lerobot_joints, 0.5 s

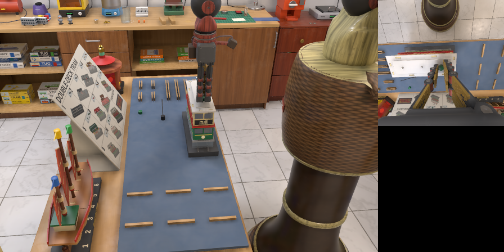R joints -16 7 44 102 -1 28 1, 470 127 204, -1 -1 -100, -27 96 -1, 14. Torso joints 418. Base. Camera 362 1057 711, 13 -82 -56, -99 -17 1
{"j1.pos": -16.2, "j2.pos": 6.7, "j3.pos": 43.9, "j4.pos": 101.7, "j5.pos": -0.6, "j6.pos": 27.8, "j7.pos": 1.2, "grip.pos": 10, "t1.pos": 417.6, "forward.pos": 0.0, "left.pos": 0.0, "turn_left.pos": 0.0}

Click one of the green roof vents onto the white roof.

{"j1.pos": -16.2, "j2.pos": 7.4, "j3.pos": 44.4, "j4.pos": 101.4, "j5.pos": -0.7, "j6.pos": 26.9, "j7.pos": 1.3, "grip.pos": 0, "t1.pos": 417.5, "forward.pos": 0.2, "left.pos": 0.0, "turn_left.pos": 0.0}
